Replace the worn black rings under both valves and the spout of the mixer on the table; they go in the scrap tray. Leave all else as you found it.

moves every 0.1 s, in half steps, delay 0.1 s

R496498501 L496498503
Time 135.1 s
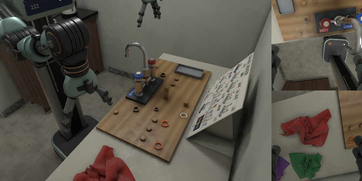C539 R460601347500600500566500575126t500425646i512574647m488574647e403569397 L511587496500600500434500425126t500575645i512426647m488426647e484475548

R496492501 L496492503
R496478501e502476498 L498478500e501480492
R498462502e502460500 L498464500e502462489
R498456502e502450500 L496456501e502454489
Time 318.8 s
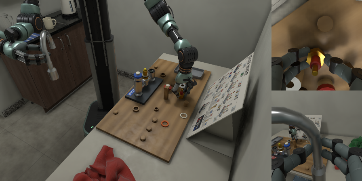C539 R409588409597517482481500402012t500485644i512515645m488514645e357588499 L552669443499600500410500456020t500519644i512481646m488483645e526584514

hold
hold
L496498503t500474487i500527488m500516494
Lt500489498i500509499m500505501
Lt500517508i500482506m500476507
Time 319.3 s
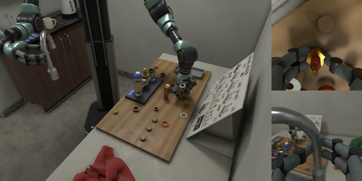C539 R409588409597517482481500402012t500485644i512515645m488514645e357588499 L553669443500600500410500456020t500519644i512481646m488482645e526584514

Lt500547505i500454503m500459505
Lt500551501i500450500m500456501
Lt500539496i500467497m500469497
Lt500520495i500481495m500477495
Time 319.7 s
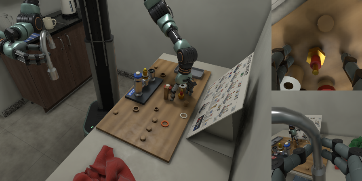C539 R409588409597517482481500402012t500485644i512515645m488514645e357588499 L552669443500600500410500456111t500566649i512435650m488440651e526584514

Lt500509497i500491497m500486496
Lt500505498
L498484502t500494499i500507499m500506499
L500462502t500489499i500511499m500511499
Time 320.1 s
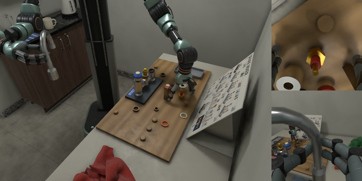C539 R409587409597517482481500402012t500485644i512515645m488514645e357588499 L552668443500600500410500456126t500573646i512428647m488428647e526584515

L500434502t500489499i500511499m500511499
L501406504t500490499i500510499m500510499
L490400514500506500500t500493500i500512500m500511500
L473412529500518500500t500494500i500513500m500512500
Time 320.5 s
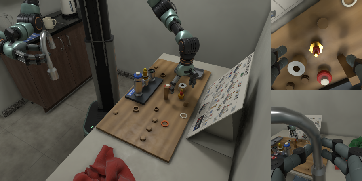C539 R409588409597517482481500402012t500485644i512515645m488514645e357588499 L552651444500600500410500457099t500560646i512443646m488443646e534580521

L453432547500534500500t500494500i500513500m500512500
L436446564500548500500t500493500i500512495m500512496
L426454576500556500500t500493500i500513490m500512491
L420456581500560502500t500492500i500513485m500514485
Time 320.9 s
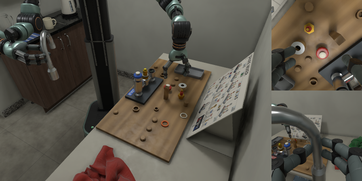C539 R409588409597517482481500402012t500485644i512515645m488514645e357588499 L542640454501600499402501482079t500553646i512458644m488457645e541576532

L426472576502556502500t500491497i500510488m500511487
L431498571502552502500t500490493i500503493m500504493
L434526566500550502500t500490490i500502498m500502497
L434548566500550502500t500489487
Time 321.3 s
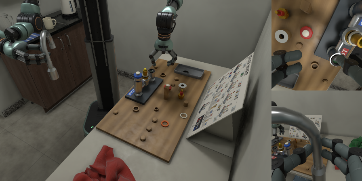C539 R409588409597517482481500402012t500485644i512515645m488514645e357588499 L525639471501600500404501526054t500540640i512469631m488469631e549567546

L441554561500544502500t500489494i500504499m500502499
L452548549500536500500t500488500i500510497m500509497
L469530532500522500500t500503502i500501500m500501500
L486512515t500501496i500498501
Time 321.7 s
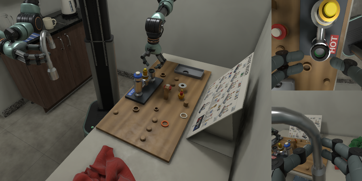C539 R409587409597517482481500402012t500485644i512515645m488514645e357588499 L516648480500600500413500549038t500529634i512474629m488473629e541575554

L496502503500502500500t500501497i500498501m500500501
Lt500499496i500497501m500498501
Lt500500498i500498500
L500500502
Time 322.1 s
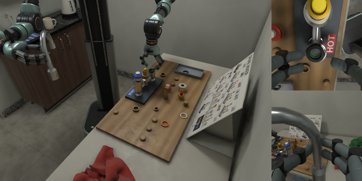C539 R409588409597517482481500402012t500485644i512515645m488514645e357588499 L515649481500600500414500551042t500531631i512472631m488472630e538577556

L500506500
L500512498
L498518500
L498520502
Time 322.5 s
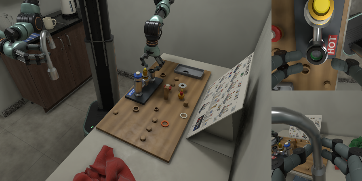C539 R409587409597517482481500402012t500485644i512515645m488514645e357588499 L515651480500600500414500551044t500531630i512470631m488471631e537579556

L498518502
L500510502
hold
hold
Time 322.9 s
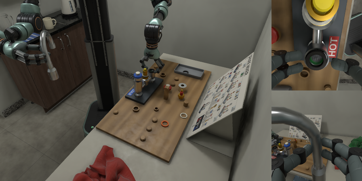C539 R409588409597517482481500402012t500485644i512515645m488514645e357588499 L515655480500600500414500551044t500531630i512470631m488471631e533582557

L498498502
hold
Lt500490500i500508500m500509500
Lt500487500i500512500m500512500
Lt500488500i500512500m500512500
Lt500492500i500505500m500505500
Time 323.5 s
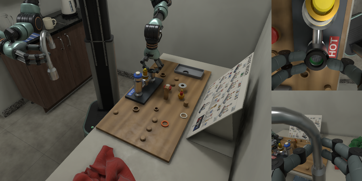C539 R409588409597517482481500402012t500485644i512515645m488514645e357588499 L515655480500600500414500551029t500523630i512478631m488477631e533582557

Lt500504499i500501500m500502499
Lt500501497i500503498m500504497
Lt500499496i500506497m500507496
Lt500499498i500502498m500503498
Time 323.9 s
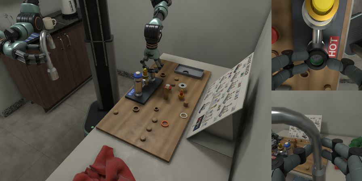C539 R409588409597517482481500402012t500485644i512515645m488514645e357588499 L515655480500600500414500551028t500525629i512480631m488479631e533582557

Lt500497499i500504499m500504499
L499496504t500496499
L499494504t500495499i500504499m500504499
L498494502t500494499i500505499m500505499
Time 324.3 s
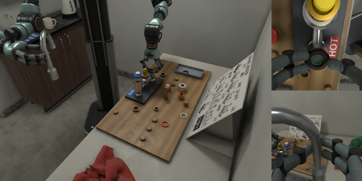C539 R409587409597517482481500402012t500485644i512515645m488514645e357588499 L515655480500600500414500551028t500525629i512480631m488480631e533582557

L498492502t500494498i500506498m500506498
L498488502t500493497m500507498
L509480503t500492497i500507497
L524468500t500491496i500508497m500507497
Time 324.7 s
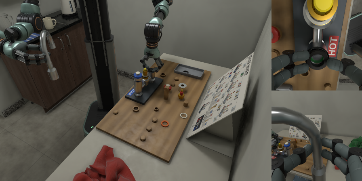C539 R409587409597517482481500402012t500485644i512515645m488514645e357588499 L515653480500600500414500551027t500525630i512481631m488480631e534581557

L550468497m500508497
L577482499
L596500504
L601512509500498500500
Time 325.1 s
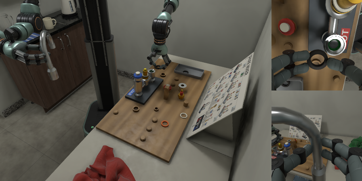C539 R409588409597517482481500402012t500485644i512515645m488514645e357588499 L528649480500600500414500551027t500525630i512481631m488480631e548567553

L598518518
L596520526
L593522535
L591522543500498500500
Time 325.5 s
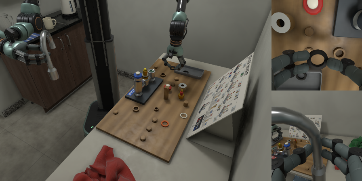C539 R409587409597517482481500402012t500485644i512515645m488514645e357588499 L549653483500600500414500550027t500525630i512481631m488480631e557549548

L586522552
L581522559
L574524562
L570526567
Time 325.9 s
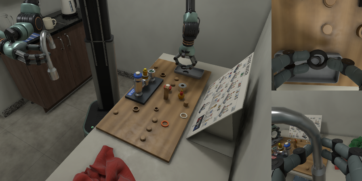C539 R409588409597517482481500402012t500485644i512515645m488514645e357588499 L567659494500600500413500550027t500525630i512481631m488480631e560540545

L556526564
L542522554500498498500
L524516536
L509506517
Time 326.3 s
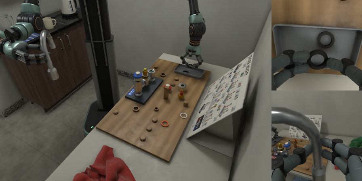C539 R409587409597517482481500402012t500485644i512515645m488514645e357588499 L579664506500600500413500549027t500525630i512481631m488480631e559542550

hold
hold
hold
hold
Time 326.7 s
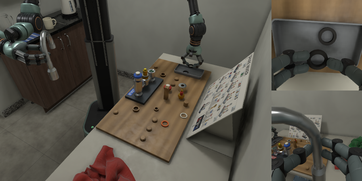C539 R409588409597517482481500402012t500485644i512515645m488514645e357588499 L579665506500600500413500549027t500525630i512481631m488480631e559543551

L500514502
L500532502
L496538503
L496532503500502500500
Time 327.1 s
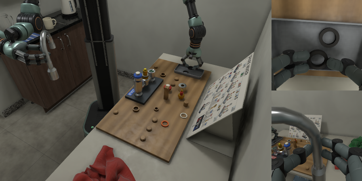C539 R409587409597517482481500402012t500485644i512515645m488514645e357588499 L579670506500600500413500549027t500525630i512481631m488480631e556550554

L496518501
L498504500
hold
hold
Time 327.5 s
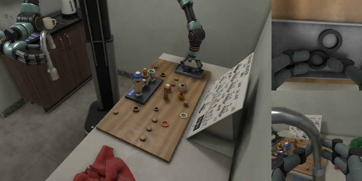C539 R409588409597517482481500402012t500485644i512515645m488514645e357588499 L579673506500600500413500550027t500525630i512481631m488480631e552558555

Lt500493497i500506497m500506498
L498494502t500498499i500502499m500502499
Lt500501500i500499500m500499500
L498494502t500502500i500498500m500498500
L498494502t500504500i500496500m500496500
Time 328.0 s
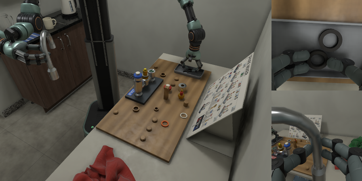C539 R409587409597517482481500402012t500485644i512515645m488514645e357588499 L579673506500600500413500550027t500525630i512481631m488480632e553557555

L498490502t500508500i500490500m500490500
L498476502t500506499m500491499
L496460499t500503499
L485448474500504500500
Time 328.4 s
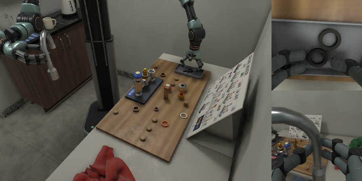C539 R409588409597517482481500402012t500485644i512515645m488514645e357588499 L579671506500600500413500550041t500531630i512473631m488473631e554554555

L471442448500508502500
L461440426500512502500i500499499
L455446416500516500500
L455448412500516500500
